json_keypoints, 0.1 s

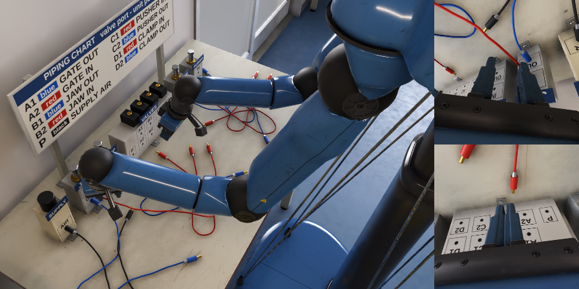R 555 47 91, 34 2 -94, -4 100 0, 4. L 551 314 119, 24 -24 -94, 72 70 0, 34. Base. Camera 42 733 1030, 29 -59 -76, -87 -49 4
{"right": {"points": [513.8, 45.3, 203.8, 555.3, 35.7, 91.1, 554.3, 59.2, 91.1]}, "left": {"points": [522.4, 342.9, 231.9, 570.6, 332.4, 119.2, 531.8, 294.7, 119.1]}, "base": [0.0, 0.0, 0.000]}

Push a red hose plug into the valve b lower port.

{"right": {"points": [507.2, 56.3, 192.9, 547.5, 28.9, 80.0, 548.8, 82.4, 80.2]}, "left": {"points": [522.7, 342.9, 231.6, 570.9, 332.4, 118.9, 532.0, 294.7, 118.8]}, "base": [0.1, 0.0, 0.000]}
